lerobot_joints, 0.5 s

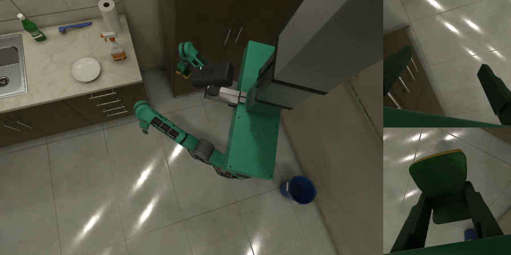R joints 19 -32 76 72 111 158 114, 382 -370 118, 0 0 -100, -37 -93 0, 46. L joints -17 0 86 25 124 143 141, 504 79 171, 0 0 -100, 0 100 0, 104. Torso joints 381. Base. Camera 266 393 1392, -2 -28 -96, -97 -22 9
{"right_j1.pos": 19.3, "right_j2.pos": -32.1, "right_j3.pos": 76.3, "right_j4.pos": 72.2, "right_j5.pos": 111.3, "right_j6.pos": 158.2, "right_j7.pos": 113.8, "right_grip.pos": 44, "left_j1.pos": -17.2, "left_j2.pos": 0.1, "left_j3.pos": 85.5, "left_j4.pos": 25.0, "left_j5.pos": 123.7, "left_j6.pos": 143.2, "left_j7.pos": 140.9, "left_grip.pos": 100, "t1.pos": 380.9, "forward.pos": 0.0, "left.pos": 0.0, "turn_left.pos": 0.0}

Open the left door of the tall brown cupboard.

{"right_j1.pos": 19.3, "right_j2.pos": -32.2, "right_j3.pos": 76.7, "right_j4.pos": 71.9, "right_j5.pos": 111.0, "right_j6.pos": 158.3, "right_j7.pos": 113.6, "right_grip.pos": 42, "left_j1.pos": -17.2, "left_j2.pos": 0.0, "left_j3.pos": 85.5, "left_j4.pos": 25.1, "left_j5.pos": 123.8, "left_j6.pos": 143.2, "left_j7.pos": 141.0, "left_grip.pos": 100, "t1.pos": 380.9, "forward.pos": -33.5, "left.pos": -39.1, "turn_left.pos": -5.6}
